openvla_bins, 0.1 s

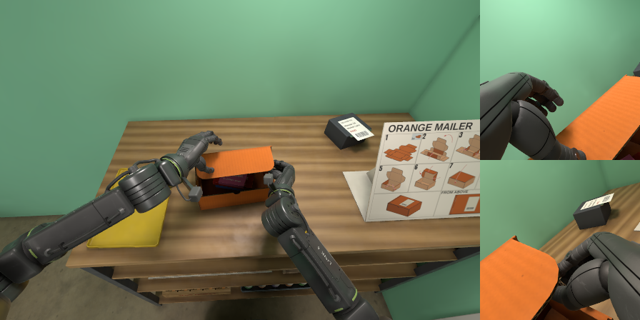R 91 15 650, -47 -36 80, 86 -38 33, 1, tips 13 32 104, 17 47 105, 3 46 106, -11 48 102, -23 43 91. L -65 -10 554, 41 18 90, -22 97 -9, 59, tips 12 -3 105, 17 -74 105, 4 -75 105, -10 -75 102, -23 -74 92. Base. Head -3 49. Camera 630, 0 -65 -76

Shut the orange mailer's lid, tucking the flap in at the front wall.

128 128 128 128 128 128 1 128 128 128 128 128 128 128 128 128 128 128 128 128 128 128 139 126 127 136 126 141 186 128 128 128 128 128 128 128 128 128 128 128 128 128 128 128 128 128 128 128 128
